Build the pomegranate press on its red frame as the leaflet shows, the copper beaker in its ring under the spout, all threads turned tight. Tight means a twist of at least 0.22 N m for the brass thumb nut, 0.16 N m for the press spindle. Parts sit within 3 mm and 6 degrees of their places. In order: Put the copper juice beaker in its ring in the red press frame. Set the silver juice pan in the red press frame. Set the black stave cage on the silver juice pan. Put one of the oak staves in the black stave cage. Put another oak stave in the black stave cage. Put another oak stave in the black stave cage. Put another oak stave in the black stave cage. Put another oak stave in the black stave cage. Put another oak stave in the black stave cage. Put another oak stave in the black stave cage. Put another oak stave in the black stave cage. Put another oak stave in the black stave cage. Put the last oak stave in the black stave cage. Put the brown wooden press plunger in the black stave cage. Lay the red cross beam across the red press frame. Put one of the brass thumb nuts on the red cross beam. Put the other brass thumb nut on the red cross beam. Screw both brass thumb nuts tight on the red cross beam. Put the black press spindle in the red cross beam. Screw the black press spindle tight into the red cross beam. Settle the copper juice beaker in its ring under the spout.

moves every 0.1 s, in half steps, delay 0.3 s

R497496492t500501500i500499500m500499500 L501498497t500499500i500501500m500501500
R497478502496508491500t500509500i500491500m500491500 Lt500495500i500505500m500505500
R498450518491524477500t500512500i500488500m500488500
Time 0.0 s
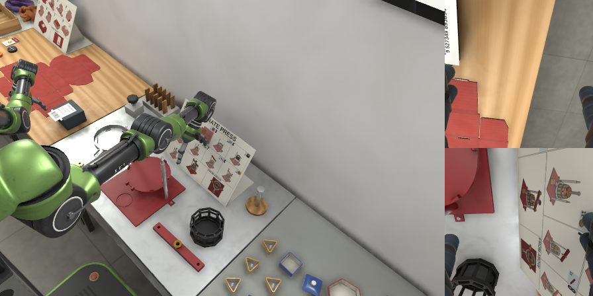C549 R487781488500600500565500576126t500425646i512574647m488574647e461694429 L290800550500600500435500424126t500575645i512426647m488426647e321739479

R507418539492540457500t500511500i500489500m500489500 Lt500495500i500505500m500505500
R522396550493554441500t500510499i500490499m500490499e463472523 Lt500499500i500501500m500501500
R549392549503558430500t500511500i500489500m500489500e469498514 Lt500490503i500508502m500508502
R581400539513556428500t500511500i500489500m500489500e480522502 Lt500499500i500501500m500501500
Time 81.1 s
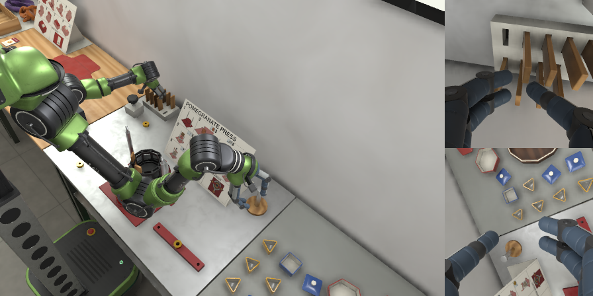C549 R537708386536592488414528457042t500470645i512529647m488529646e454733398 L440793591530593523426507567015t500517645i512485647m488485647e364731518

L492512503
L493520500
L498528497
L503532493
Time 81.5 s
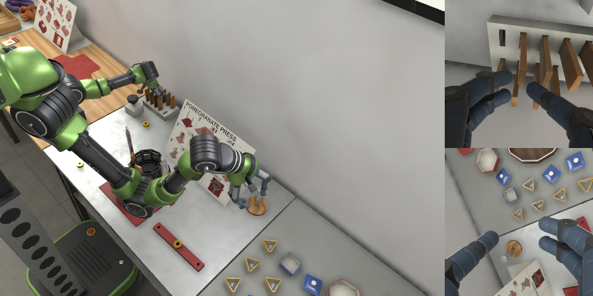C549 R537708386536592488414528457042t500470645i512529647m488529646e454733398 L438793592530593523427507567015t500517645i512485647m488485647e364731518

L504530492
L505524494
L502516496t500496500i500505500m500506499
hold
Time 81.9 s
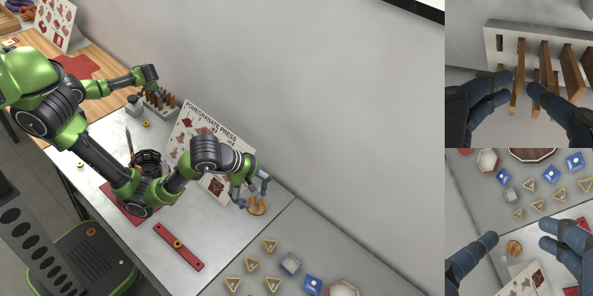C549 R537708386536592488414528457042t500470645i512529647m488529646e454733398 L438798592530593523426507567015t500517645i512485647m488485647e364731518

L496504498500500500500t500496501i500506500m500506500
Lt500496501i500506500m500505500
Lt500501500i500506500m500499500
L497500499t500497498i500503498m500503498
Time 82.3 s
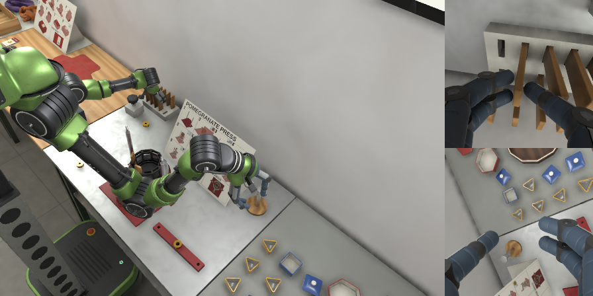C549 R537708385536592488414528457042t500470645i512529647m488529646e454733398 L439801591530593523426507567008t500513645i512488647m488488647e365730519

Lt500490495i500507496m500508496
Lt500484493i500510495m500512495
L497484499t500484493i500511495m500512495
L497458499i500512495m500512495
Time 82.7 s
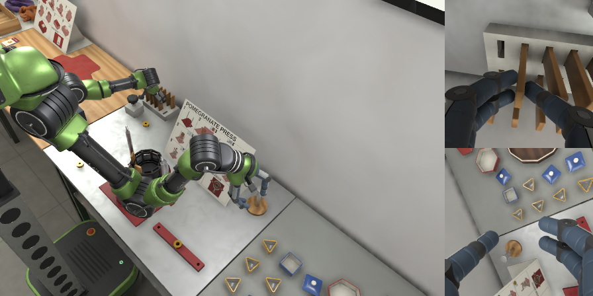C549 R537708386537592488414528457042t500470645i512529647m488529646e454733398 L439801591530593523426507567005t500513646i512491648m488490647e365730519

L497420499t500486493
L497388499
L498362497500504500500
L499346491500512500500
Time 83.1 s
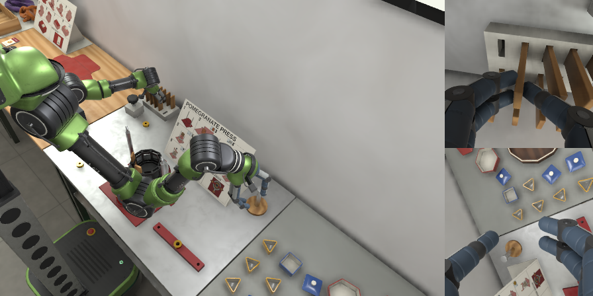C549 R537708386536592488414528457042t500470645i512529647m488529646e454733398 L439799591530593523426507567003t500510645i512491647m488491646e365730518

L503352466497532499500
L508370427497556499500
L513398389496574501500
L517422362496580501500
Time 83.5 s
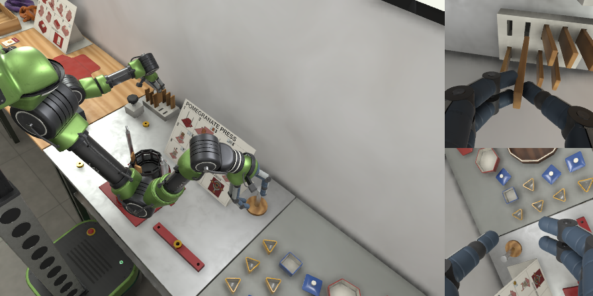C549 R537708386536592488414528457042t500470645i512529647m488529646e454733397 L439779591530593523428507569002t500510644i512491647m488491646e363732517

L518440349496576501500
L518452342496572498500
L519458341496570498500
L519462341496568498500
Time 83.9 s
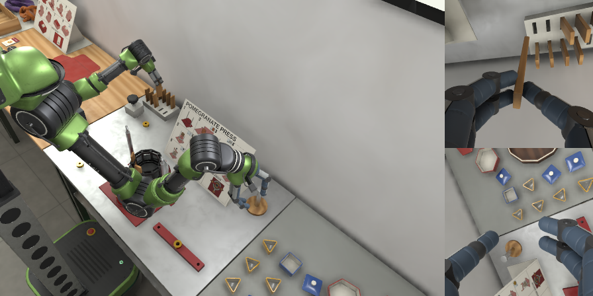C549 R537708386536592488414528457042t500470645i512529647m488529646e454733398 L442760575536593509456508590002t500510644i512491647m488491646e360736512

L518464339497568499500
L520468338497568499500
L519470337497570499500
L519474337497570499500
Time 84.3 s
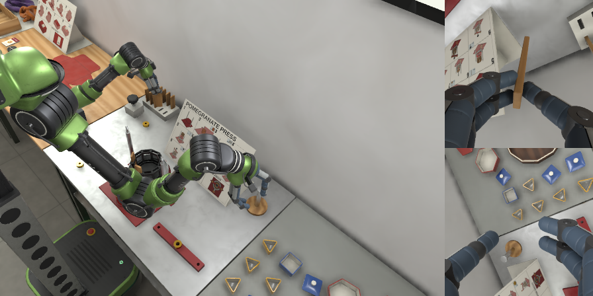C549 R537708386536592488414528457042t500470645i512529647m488529646e454733398 L446752549537593492496510599002t500510644i512491647m488491646e357740504

L517478338497572499500
L518484339497574499500
L517494348497576499500
L516510361497578499500
